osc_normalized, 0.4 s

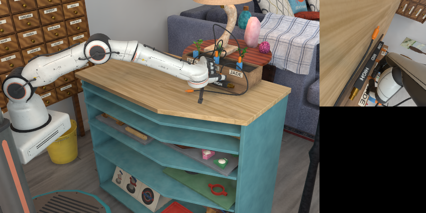R 665 -663 62, 79 -54 -29, 55 83 -8, 0, tips 27 51 155, 26 78 157, 9 64 88, -15 62 78, -32 60 71. Camera -821 -1060 738, 78 39 -48, 42 -91 -5

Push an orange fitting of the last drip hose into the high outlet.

[-0.003, 0.006, -0.065, 0.000, 0.000, 0.000, 1.00, 0.000, 0.000, 0.000, 0.000, 0.000, 0.000, 0.000, 0.000, 0.000, 0.000, 0.000, 0.000, 0.000, 0.000, 0.000]
